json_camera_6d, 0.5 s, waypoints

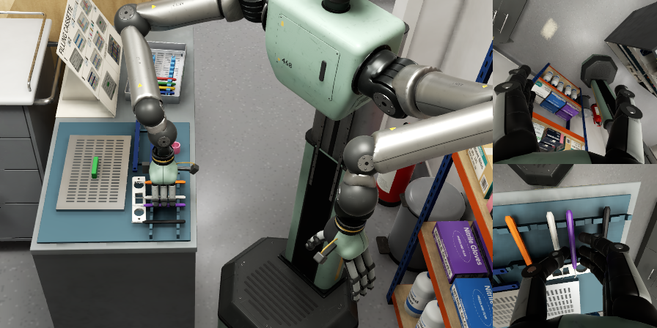R -232 98 1847, -6 76 64, 7 65 -76, 13, tips 0 -17 145, 23 14 147, 0 14 146, -23 14 147. L 191 217 1373, -6 68 73, -67 -57 47, 126, tips 0 76 145, 23 -74 147, 0 -74 147, -23 -74 147. Base. Camera 1487, 6 -68 -73
{"right": {"position": [-0.232, 0.098, 1.847], "rotation": [0.996, -0.005, 0.093, 0.074, 0.646, -0.760], "gripper": 0.013, "thumb": [0.000, -0.017, 0.145], "index": [0.023, 0.014, 0.147], "middle": [0.000, 0.014, 0.146], "ring": [-0.023, 0.014, 0.147]}, "left": {"position": [0.191, 0.217, 1.373], "rotation": [-0.736, 0.463, -0.495, -0.674, -0.569, 0.471], "gripper": 0.126, "thumb": [0.000, 0.076, 0.145], "index": [0.023, -0.074, 0.147], "middle": [0.000, -0.074, 0.147], "ring": [-0.023, -0.074, 0.147]}, "base": [0.000, 0.000, 0.000]}

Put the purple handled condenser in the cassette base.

{"right": {"position": [-0.234, 0.113, 1.863], "rotation": [0.996, -0.004, 0.092, 0.073, 0.646, -0.760], "gripper": 0.012, "thumb": [0.000, -0.017, 0.145], "index": [0.023, 0.013, 0.147], "middle": [0.000, 0.013, 0.146], "ring": [-0.023, 0.014, 0.146]}, "left": {"position": [0.190, 0.216, 1.373], "rotation": [-0.735, 0.462, -0.495, -0.675, -0.568, 0.471], "gripper": 0.126, "thumb": [0.000, 0.076, 0.145], "index": [0.023, -0.074, 0.147], "middle": [0.000, -0.074, 0.147], "ring": [-0.023, -0.074, 0.147]}, "base": [0.000, 0.000, 0.000]}
